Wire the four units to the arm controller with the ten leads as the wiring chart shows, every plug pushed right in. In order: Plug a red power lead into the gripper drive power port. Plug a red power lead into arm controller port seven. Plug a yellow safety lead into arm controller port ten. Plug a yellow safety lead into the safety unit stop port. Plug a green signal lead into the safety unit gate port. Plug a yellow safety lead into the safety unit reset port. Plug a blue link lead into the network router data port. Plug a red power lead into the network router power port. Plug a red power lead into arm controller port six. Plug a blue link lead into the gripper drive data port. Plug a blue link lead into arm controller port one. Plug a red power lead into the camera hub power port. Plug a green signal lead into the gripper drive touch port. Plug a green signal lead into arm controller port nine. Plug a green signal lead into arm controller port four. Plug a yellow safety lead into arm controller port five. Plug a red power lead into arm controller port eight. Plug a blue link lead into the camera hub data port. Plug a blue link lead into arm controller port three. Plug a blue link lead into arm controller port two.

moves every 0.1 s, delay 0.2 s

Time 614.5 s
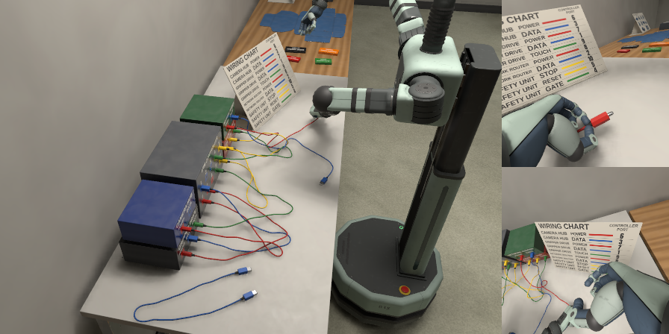C541 R558683668491552415444568548014t514520591i514558591m506536562r492534555e644641686 L577763641533582547582500442000t514470590i516456591m505462553r492464547e563687547

L509494509
L504490502500498500500
L498486492500496500500
L491482483500494500500
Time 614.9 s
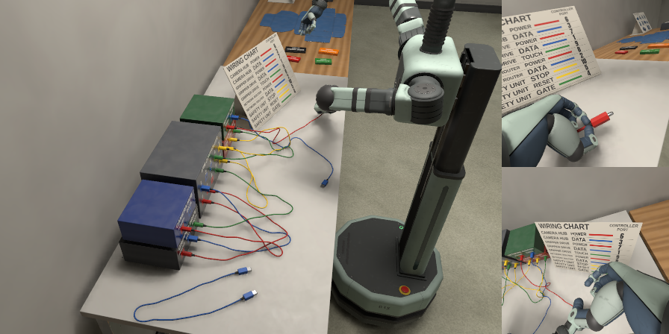C541 R558683668491552415444568548014t514520591i514558591m506536562r492534555e644641686 L582763648532582547583500444000t514470590i516456591m505462553r492464547e567689552

L485479476500492499500
L482478470500490498500
L480477468499489498500
L480476468499489498500
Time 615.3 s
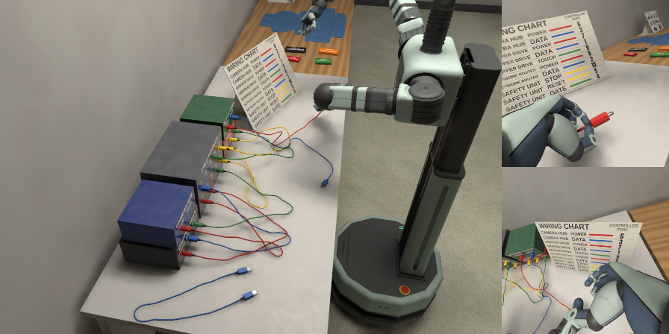C541 R558683668491552415444568548014t514520591i514558591m506536562r492534555e644641686 L578755642528582550588499452000t514470590i516456591m505462553r492464547e563685547

L480477468499489498500
L480477467499489497500
L481477468499489497500e494488476
L481478467499488497500
